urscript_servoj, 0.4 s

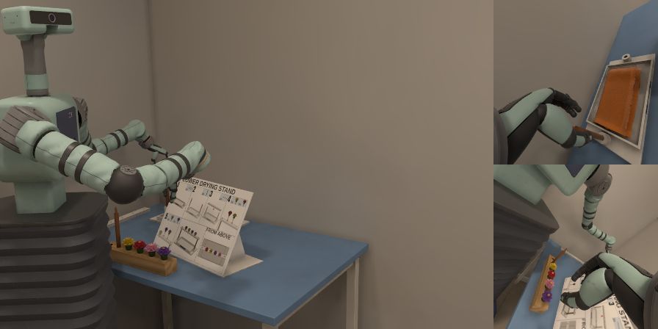R joints 58 30 -57 90 137 -86 -40, 350 26 306, -18 20 -96, -52 81 26, 15, tips 13 20 104, 13 59 105, 6 36 62. L joints -12 49 51 72 80 -84 -3, 235 741 240, 0 -1 -100, -91 -41 1, 36, tips 13 -15 104, 20 -64 105, 6 -64 105. Torso joints 431. Base. Camera 551 -1570 746, 3 98 -21, 100 -3 -2
servoj([1.0044, 0.5323, -0.9953, 1.5705, 2.3864, -1.4968, -0.6940]) # right
rq_move(207) # right
set_thumb([0.013, 0.020, 0.104]) # right
set_index([0.013, 0.059, 0.105]) # right
set_middle([0.006, 0.036, 0.062]) # right
servoj([-0.2008, 0.8547, 0.8818, 1.2562, 1.4034, -1.4593, -0.0545]) # left
rq_move(140) # left
set_thumb([0.013, -0.015, 0.104]) # left
set_index([0.020, -0.064, 0.105]) # left
set_middle([0.006, -0.064, 0.105]) # left
set_torso([0.431])
set_base([0.000, 0.000, 0.0000])

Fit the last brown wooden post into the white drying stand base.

servoj([1.0061, 0.5321, -0.9950, 1.5699, 2.3872, -1.4972, -0.6930]) # right
set_thumb([0.013, 0.020, 0.105]) # right
set_middle([0.006, 0.037, 0.062]) # right
servoj([-0.3372, 0.7629, 0.9099, 1.5178, 1.6377, -1.6177, -0.1453]) # left
rq_move(141) # left
set_base([0.000, 0.000, 0.0001])
